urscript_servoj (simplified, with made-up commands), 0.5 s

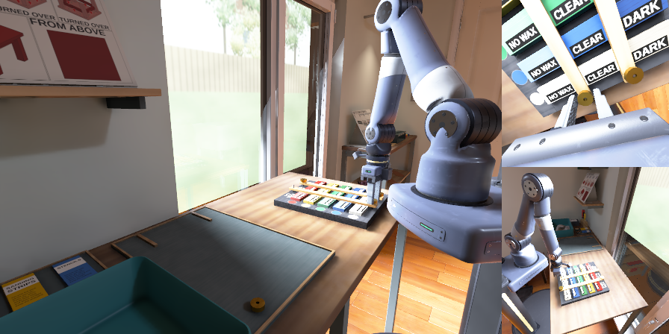R joints 76 43 129 1 9 -25, 117 -237 61, 0 0 -100, -79 -61 0, 33. Torso joints 577. Base. Camera 589 591 395, -7 -97 -24, -100 7 -1
servoj([1.3345, 0.7421, 2.2502, 0.0107, 0.1517, -0.4288])
rq_move(178)
set_torso([0.577])
set_base([0.000, 0.000, 0.0000])

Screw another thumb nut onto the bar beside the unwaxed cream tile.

servoj([1.3334, 0.7426, 2.2524, 0.0147, 0.1440, -1.6050])
set_base([0.000, 0.000, -0.0004])
